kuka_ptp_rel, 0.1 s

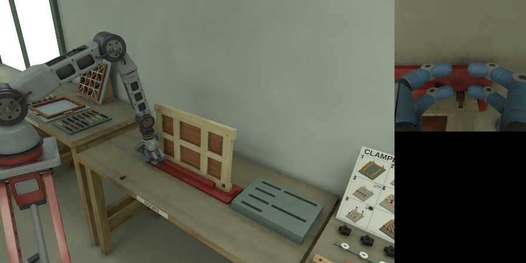R joints 80 64 102 8 7 -111, 261 -555 34, 4 -13 -99, 92 40 -1, 20, tips 19 -18 131, 18 18 131, -18 18 130, -18 -18 130. Torso joints 587. Base. Camera -993 -146 872, 79 -42 -45, -46 -89 1

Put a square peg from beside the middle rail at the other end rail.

PTP_REL {A1 0.24, A2 -0.11, A3 1.43, A4 -12.94, A5 -3.43, A6 13.01}
